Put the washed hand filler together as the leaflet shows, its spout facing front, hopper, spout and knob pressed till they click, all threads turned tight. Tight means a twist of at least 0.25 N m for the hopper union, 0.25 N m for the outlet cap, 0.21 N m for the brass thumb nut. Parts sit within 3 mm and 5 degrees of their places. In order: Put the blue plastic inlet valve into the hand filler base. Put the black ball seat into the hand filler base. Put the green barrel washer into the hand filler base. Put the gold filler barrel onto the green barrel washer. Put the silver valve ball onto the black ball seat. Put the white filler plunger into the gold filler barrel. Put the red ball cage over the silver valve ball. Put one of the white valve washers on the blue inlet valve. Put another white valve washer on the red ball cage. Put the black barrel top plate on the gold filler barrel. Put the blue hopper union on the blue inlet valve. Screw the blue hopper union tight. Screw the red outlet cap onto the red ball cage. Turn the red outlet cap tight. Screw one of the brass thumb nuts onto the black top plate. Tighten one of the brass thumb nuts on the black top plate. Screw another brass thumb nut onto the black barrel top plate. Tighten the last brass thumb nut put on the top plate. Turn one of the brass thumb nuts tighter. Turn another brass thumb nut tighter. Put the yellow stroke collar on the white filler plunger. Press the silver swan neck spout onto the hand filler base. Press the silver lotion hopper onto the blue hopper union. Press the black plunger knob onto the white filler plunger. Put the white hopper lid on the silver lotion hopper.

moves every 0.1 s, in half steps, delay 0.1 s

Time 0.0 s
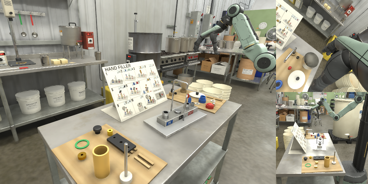C522 R615529517500600500426500567115t519487648i527625649m505626650r484626645e669534449

hold
B500500502
B500500506
B500500511
B500500517
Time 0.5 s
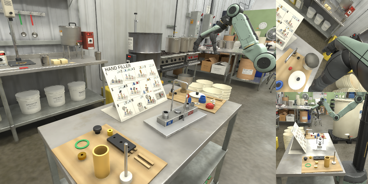C522 R613529516500600500425500567115t519487648i527625649m505626650r484626645e669534449

B500500523
R497500499 B500500529
B500500534
R499500498 B500500538
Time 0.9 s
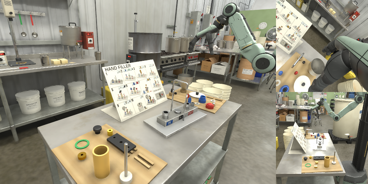C522 R602529507500600500420500561115t519487648i527625649m505626650r484626645e664534445

R499500498 B500500543
B500500548
B500500552
B500500555
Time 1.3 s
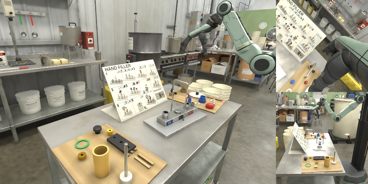C522 R585529490500600500413500549115t519487648i527625649m505626650r484626645e655534437

R500500498 B500500558
B500500561
B500500563
B500500566
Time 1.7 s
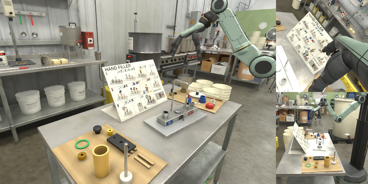C522 R566529463500600500405500532115t519487648i527625649m505626650r484626645e644534425

B500500567
B500500568
B500500569
B500500569
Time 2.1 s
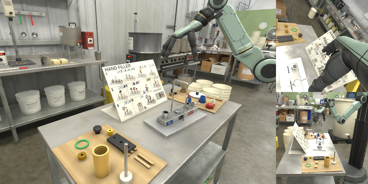C522 R550529429500600500401500512115t519487648i527625649m505626650r484626645e635534408

B500500569
B500500568
B500500566
R500498500 B500500564
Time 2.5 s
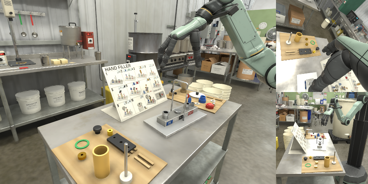C522 R542529392500600500400500491115t519487648i527625649m505626650r484626645e630534389

B500500562
B500500560
B500500557
B500500553
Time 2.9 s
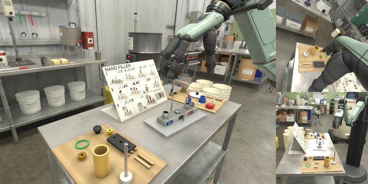C522 R542529358500600500404500472115t519487648i527625649m505626650r484626645e628534371

B500500549
B500500545
B500500541
B500500536
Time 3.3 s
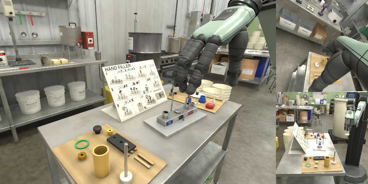C522 R546529332500600500409500458115t519487648i527625649m505626650r484626645e629534357

R500500503 B500500530
B500500525
B500500520
B500500514
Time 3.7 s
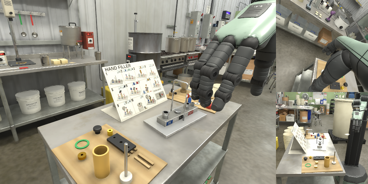C522 R550529317500600500413500450115t519487648i527625649m505626650r484626645e631534349

R500500503 B500500508
hold
B505500501
R500500500 B513500500
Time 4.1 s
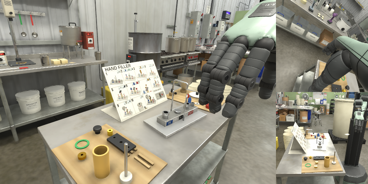C522 R552529313500600500414500449115t519487648i527625649m505626650r484626645e632534346

B522500499
B530500499
B537500500
B543500500
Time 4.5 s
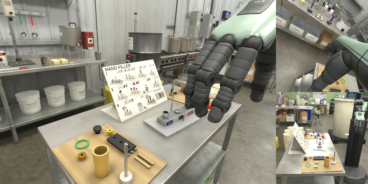C522 R542529308500600500414500449115t519487648i527625649m505626650r484626645e624534342

B549500500
B554500500
B558500501
B560500501
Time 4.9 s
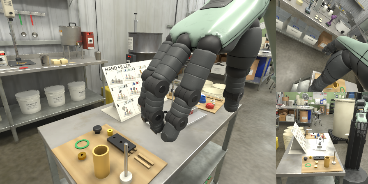C522 R523529296500600500414500449115t519487648i527625649m505626650r484626645e606534331

B560500500
B560500500
B559500500
B557500500
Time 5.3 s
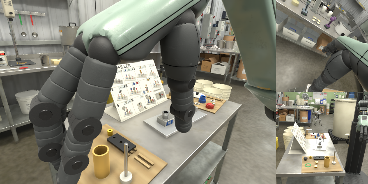C522 R500529282500600500414500448115t519487648i527625649m505626650r484626645e583534317

B553500500
B548500501
B541500501
B534500500
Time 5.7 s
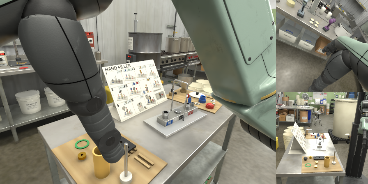C522 R480529270500600500414500448115t519487648i527625649m505626650r484626645e563534305

B527500500
B519500500
B510500500
B503500499
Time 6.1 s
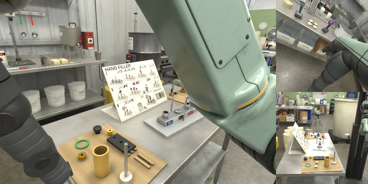C522 R471529265500600500414500448115t519487648i527625649m505626650r484626645e553534298

B500500496
B500500491
B500500485
B500500479
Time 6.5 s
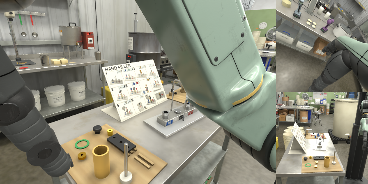C522 R471528268500600500413500450115t519487648i527625649m505626650r484626645e551534299

B500500474
R500498503 B500500470
B500500466
R501500501 B500500461
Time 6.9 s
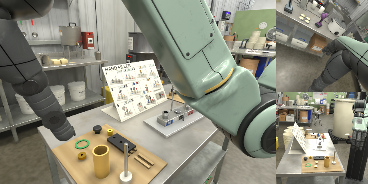C522 R466529282500600500410500457115t519487648i527625649m505626650r484626645e550534306

B500500456
R499500501 B500500453
B500500449
B500500445
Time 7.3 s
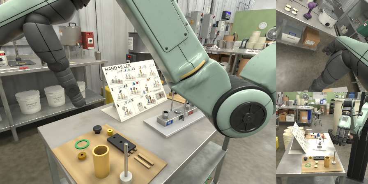C522 R462529307500600500405500470115t519487648i527625649m505626650r484626645e548534318

B499500442
B499500440
B500500438
B501500435
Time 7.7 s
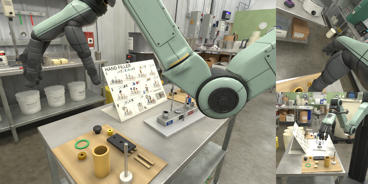C522 R462529339500600500401500488115t519487648i527625649m505626650r484626645e548534334

B500500433
B500500432
R502500501 B500500431
B500500431
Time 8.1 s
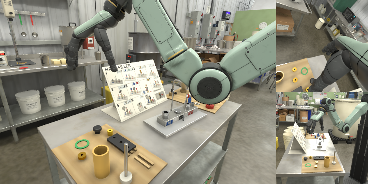C522 R468529376500600500400500509115t519487648i527625649m505626650r484626645e552534353

B500500431
R500500500 B500500431
B500500431
B500500432
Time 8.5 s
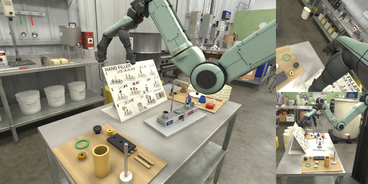C522 R483529411500600500404500530115t519487648i527625649m505626650r484626645e560534371

B500500434
B500500436
B500500438
B500500440
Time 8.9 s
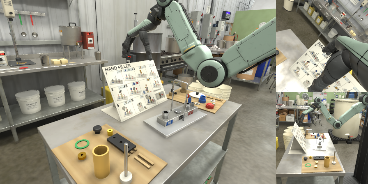C522 R504529441500600500412500548115t519487648i527625649m505626650r484626645e571534386

B500500444
B500500447
R499500498 B500500450
B500500454
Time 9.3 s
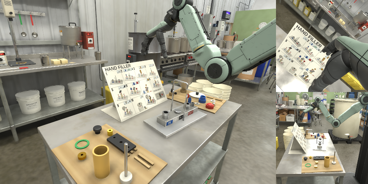C522 R526529462500600500422500563115t519487648i527625649m505626650r484626645e583534397

B500500458
B500500463
B500500467
B500500472
